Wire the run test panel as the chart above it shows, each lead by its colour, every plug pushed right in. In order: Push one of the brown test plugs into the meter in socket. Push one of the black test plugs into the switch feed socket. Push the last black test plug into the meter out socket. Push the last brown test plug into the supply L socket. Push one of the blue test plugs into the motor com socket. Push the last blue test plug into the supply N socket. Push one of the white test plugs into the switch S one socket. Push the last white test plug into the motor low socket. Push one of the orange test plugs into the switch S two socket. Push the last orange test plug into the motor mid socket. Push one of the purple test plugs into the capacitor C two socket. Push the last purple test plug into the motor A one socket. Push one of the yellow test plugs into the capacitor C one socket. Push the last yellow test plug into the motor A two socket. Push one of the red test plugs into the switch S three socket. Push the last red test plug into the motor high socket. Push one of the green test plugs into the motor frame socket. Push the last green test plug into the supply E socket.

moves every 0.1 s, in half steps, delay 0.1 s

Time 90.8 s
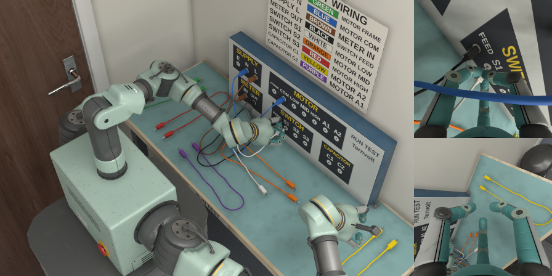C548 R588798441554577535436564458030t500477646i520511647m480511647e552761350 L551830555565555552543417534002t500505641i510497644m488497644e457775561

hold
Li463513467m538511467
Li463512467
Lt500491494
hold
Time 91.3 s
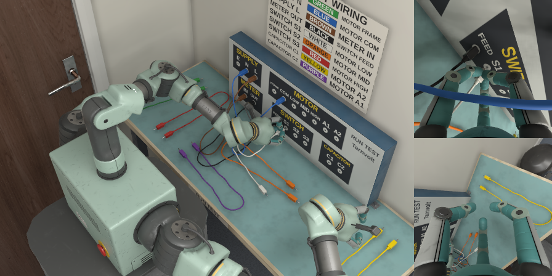C548 R588798441554577535436564458030t500477646i520511647m480511647e553761350 L552830555565555552543417534003t500505641i510497644m488497644e457775561

L502496504t500491495
L505496507
L508496509
L513496513i463512466m539511466
L514496514t500492495i463512467m539510466
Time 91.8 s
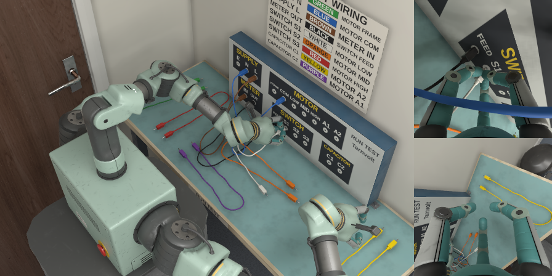C548 R588798441554577535436564458030t500477646i520511647m480511647e553761350 L552830556565555552543417535003t500505641i510497644m488497644e458775561

L518496516m538510467
L519496518m538510468
hold
L513496513t500493496
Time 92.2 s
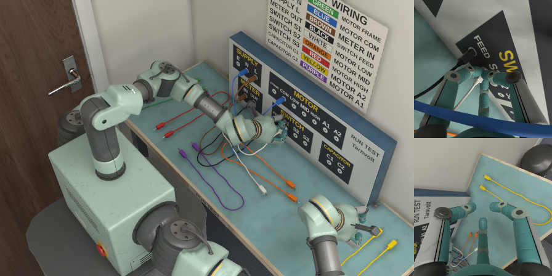C548 R588798441554576535436564458030t500477646i520511647m480511647e553761350 L554830557565556552543417535003t500504641i510496644m488496644e459774561

L510496513t500483487i467517471m532516472
hold
Lt500484488
hold
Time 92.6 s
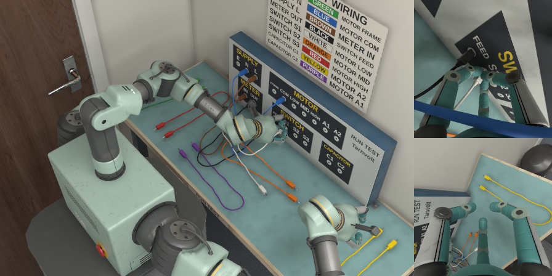C548 R588798441554576535436564458030t500477646i520511647m480511647e553761351 L554830557565556552544417535001t500503639i510497644m488496644e459774561

L507498511t500489492i473513480m526513481
L501498506t500496498i490505495m510505495
L494498501t500501500i500499500m500499500
L492498497t500503500i502499500m499499500
L486496492t500504500i502498500m498499500
L467480477502504497500t500504501i503498500m497498500
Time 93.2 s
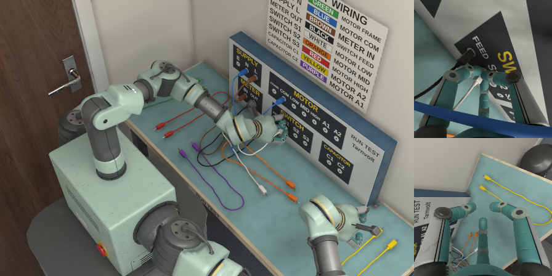C548 R588799441554577535436564458030t500477646i520511647m480511647e553761350 L554830557565555552543417534006t500505640i513497644m486495644e458775561

L447460461505512494500t500511504i506494501m494494501
L436446452512528482500t500512505i507493501
L434444451518546471500t500512505i505495502m497496502
L439450452519560464500t500507503i502497501e400492549
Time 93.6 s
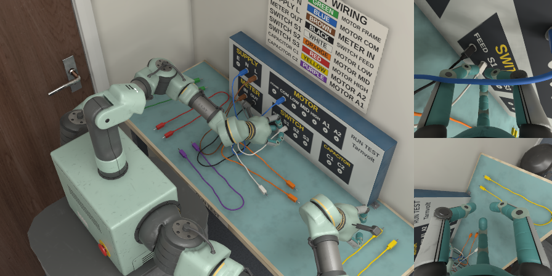C548 R588798441554577535436564458030t500477646i520511647m480511647e552761350 L547824551572550548541413528023t500516644i519491645m481490645e450774566

L443456452517568460500t500504502m500499501
L447458451513574462500t500503501
L449462449509578466500m500499500
L451466446504582475500
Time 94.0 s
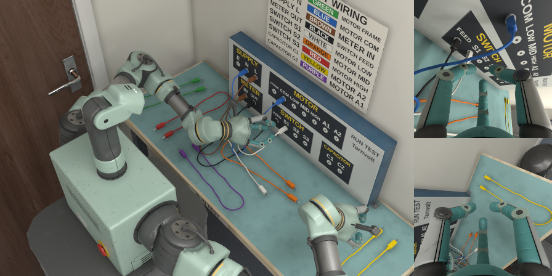C548 R588798441554577535436564458030t500477646i520511647m480511647e552761350 L540817543593529522528404507029t500522646i520489646m481489646e433772573

L453472443501584486500
L458482444501582498500
L464492446504576508500
L469506450508572519500
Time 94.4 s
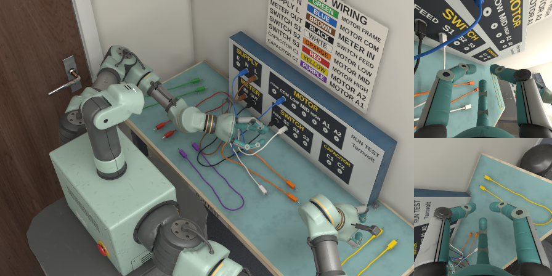C548 R588798441554577535436564458030t500477646i520511647m480511647e552761350 L533812533596521480520402496030t500523646i520489646m481488646e420770576

L476520453513568526500
L481530457518568532500
L487540459524568534500
L493550461529568538500
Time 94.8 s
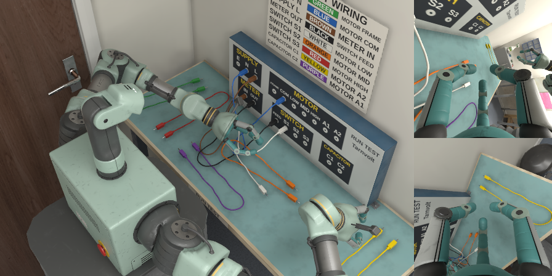C548 R588798441554577535436564458030t500477646i520511647m480511647e552761350 L529816525579535449529406480030t500523646i520489646m480488646e419776575

L497560465534568537500
L501570470535560533500
L501578476529544525500
L502572481520528516500
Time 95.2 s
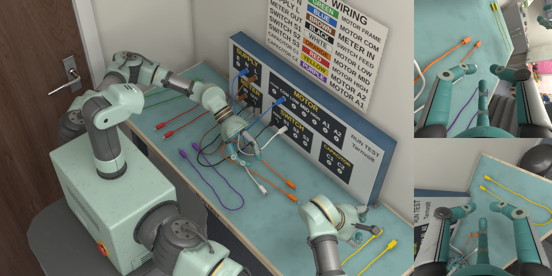C548 R588799441554577535436564458030t500477646i520511647m480511647e553761350 L529826519549558435534418453030t500523646i520489646m480488646e435774572

L500550487511514509500
L498526493
hold
hold
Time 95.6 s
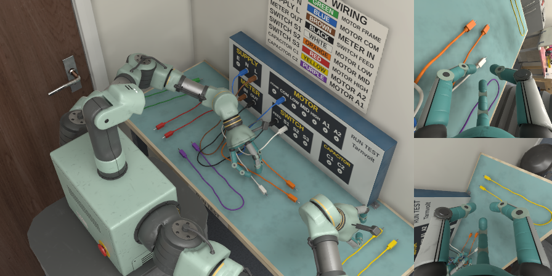C548 R588799441554577535436564458030t500477646i520511647m480511647e552761350 L529835517540564435533423445030t500523646i520489646m480488646e439775570

hold
hold
L508504483500502500500
L516514467500504500500
L523526455500506500500
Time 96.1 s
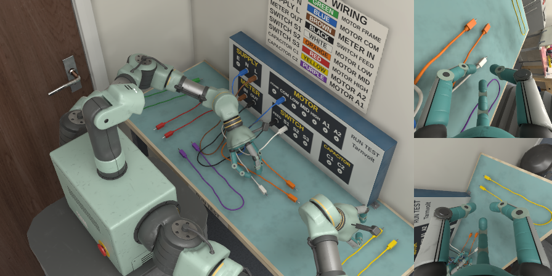C548 R588798441554577535436564458030t500477646i520511647m480511647e552761350 L529835516540564435533424445030t500523646i520489646m480488646e441776569

L524534453
L519538464
L511538473500502500500
L503528487
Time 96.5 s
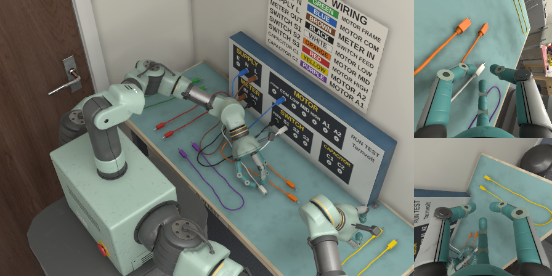C548 R588799441554577535436564458030t500477646i520511647m480511647e552761350 L533841509538565434532424444030t500523646i520489646m480488646e447780566

L499516494t500496500i497502500m503502500
L498506499t500492500i494503500m506504500
L498506499t500492497i490504496m510505496
Lt500482490i476512486m523512486
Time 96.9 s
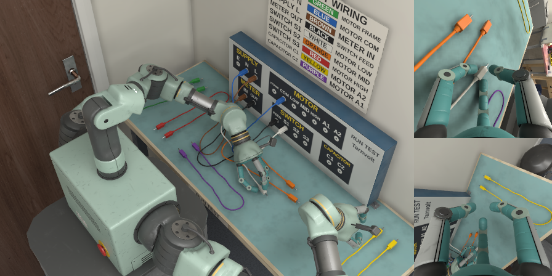C548 R588798441554576535436564458030t500477646i520511647m480511647e552761350 L534844508538565434532424444020t500518647i517492646m484492646e448781565

L497504498t500473483i466518474m533518474
Lt500476484i467516473m532517473
Lt500482488
Lt500483489
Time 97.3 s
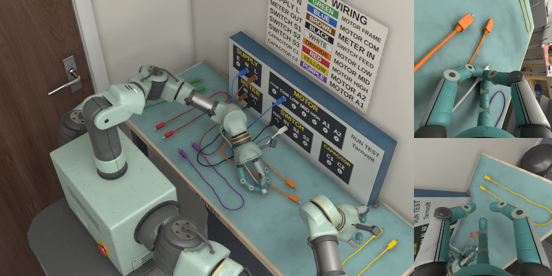C548 R588799441554577535436564458030t500477646i520511647m480511647e552761350 L534845508538565434532424444003t500506640i511498643m489498643e448782565

hold
Lm532514474
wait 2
L497474500e503480505
L496448502498496499500e494466513
L497422508489482491500e466472524
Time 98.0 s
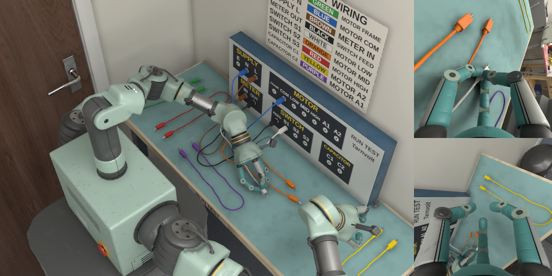C548 R588799441554577535436564458030t500477646i520511647m480511647e552761350 L534843508538564433532424444003t500505640i511498643m489498643e448780565

L492412514477464484500e432492531
L489414520467450474500e406512532
L490422523464442469500
L491434524469442468500
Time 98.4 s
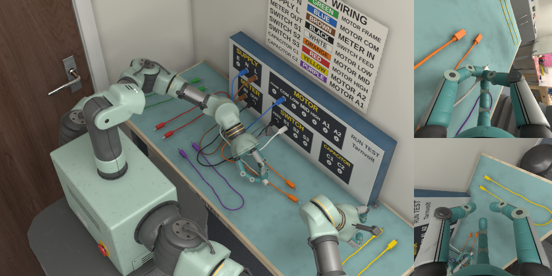C548 R588799441554577535436564458030t500477646i520511647m480511647e552761350 L534831510555553435534415459003t500505640i511498643m489498643e435779570

L494440521474444469500
L495444516478448473500e488434518
L496444518483446474500e514416514
L495448522486444476500e522432507
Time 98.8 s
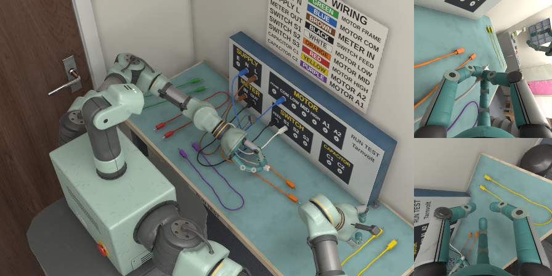C548 R588798441554577535436564458030t500477646i520511647m480511647e552761350 L534821514579534449528406482003t500505640i511498643m489498643e430771574

L499448530492436481500e527452501
L499448537496428486500e532476495
L502444542500422497500
L504446547502418507500
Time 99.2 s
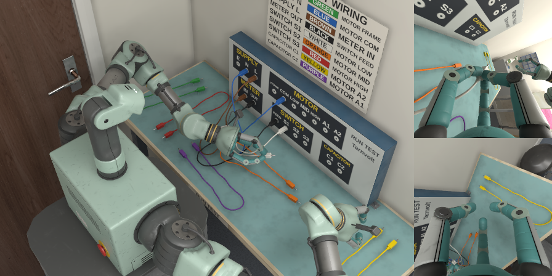C548 R588799441554577535436564458030t500477646i520511647m480511647e552761350 L535812519595522478522402496003t500505640i511498643m489498643e435765574

L510446549502420520500
L513450548500422528500
L519454551495426535500
L525456553490430538500e594446459
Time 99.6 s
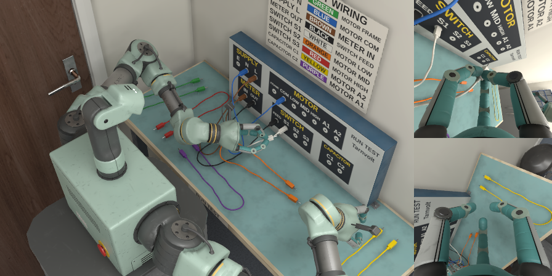C548 R588798441554577535436564458030t500477646i520511647m480511647e553761350 L537805528593532519531405507002t500505640i511498643m489498643e446761570

L537462560485432539500e588436460
L547468566482436539500
L556476568482448529500
L562488564488468518500
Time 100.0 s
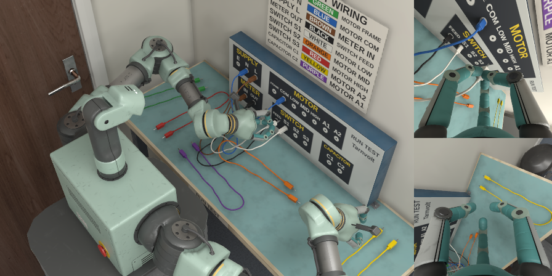C548 R588798441554576535436564458030t500477646i520511647m480511647e553761350 L542800538572551546544414527002t500505640i511498643m489498643e458752564

L550496550
L531498532
L513496516
hold
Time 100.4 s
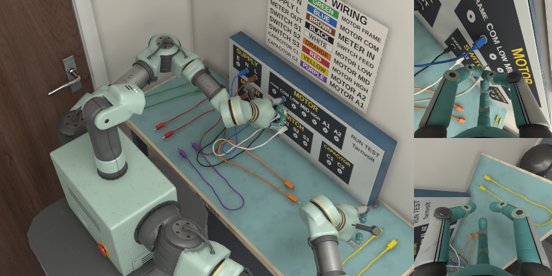C548 R588799441554577535436564458030t500477646i520511647m480511647e553761350 L550800546564558551546418535003t500505640i511498643m489498643e461751562

hold
hold
hold
hold
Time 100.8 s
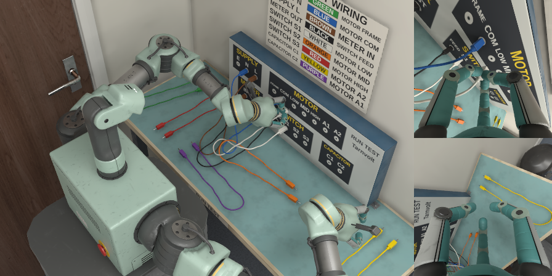C548 R588798441554577535436564458030t500477646i520511647m480511647e552761350 L550800546564557551546418535003t500505640i511498643m489498643e461751562

L502500507500498497500
L507502513502498494500
L512502517
L512500514
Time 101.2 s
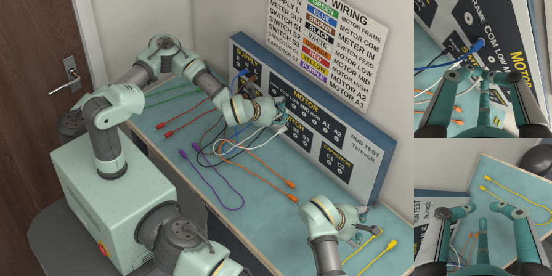C548 R588799441554577535436564458030t500477646i520511647m480511647e552761350 L551800547565556551544417535003t500505640i511498643m489498643e461752562

L511498511
L510496510
L508496509
L505496507
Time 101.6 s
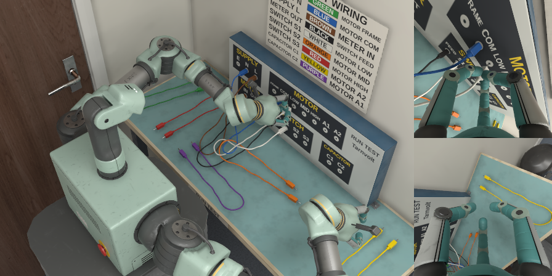C548 R588799441554577535436564458030t500477646i520511647m480511647e552761350 L554801549565555552543417534003t500505640i511498643m489498643e461752562

L503498505
hold
hold
hold
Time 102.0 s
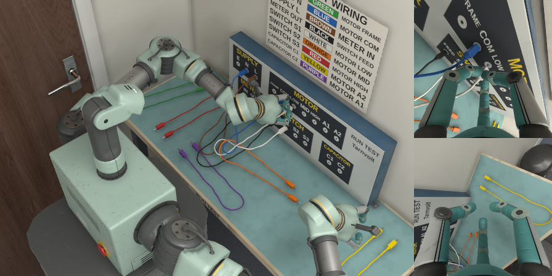C548 R588798441554576535436564458030t500477646i520511647m480511647e553761350 L554800550565555552543417535002t500505640i511498643m489498643e461752562

L503498505
L507498508
L511498512
L514498514
L516498515
